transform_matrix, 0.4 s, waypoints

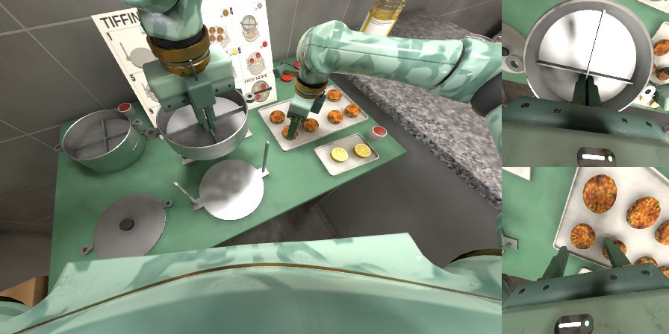R 488 -165 50, 0 0 -100, 85 -52 0, 66. L 389 60 185, 0 -1 -100, 39 -92 1, 3. Base. Camera 158 -5 436, 46 -4 -89, -8 -100 0
right matrix: 0.525 0.851 0.003 0.488 0.851 -0.525 0.000 -0.165 0.001 0.003 -1.000 0.050; gripper: 0.066
left matrix: 0.921 0.391 -0.001 0.389 0.391 -0.921 -0.007 0.060 -0.004 0.006 -1.000 0.185; gripper: 0.003
base: 0.000 0.000 0.000

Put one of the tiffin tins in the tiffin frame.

right matrix: 0.525 0.851 0.003 0.487 0.851 -0.525 0.000 -0.165 0.002 0.003 -1.000 0.050
left matrix: 0.916 0.400 -0.002 0.364 0.400 -0.916 0.000 0.051 -0.002 -0.001 -1.000 0.174; gripper: 0.000
